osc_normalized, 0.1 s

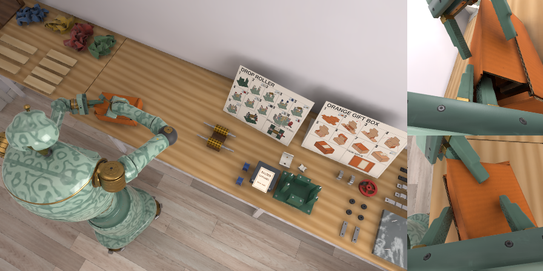R 456 41 117, 21 64 -74, 97 -4 25, 75. L 471 94 116, 46 -86 -22, -41 2 -91, 7. Base. Camera -140 -699 1527, 38 13 -92, 28 -96 -2

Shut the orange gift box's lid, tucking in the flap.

[0.001, 0.003, -0.001, 0.000, 0.000, 0.000, -0.36, 0.000, 0.000, 0.000, 0.000, 0.000, 0.000, 1.00, 0.000, 0.000, 0.000]
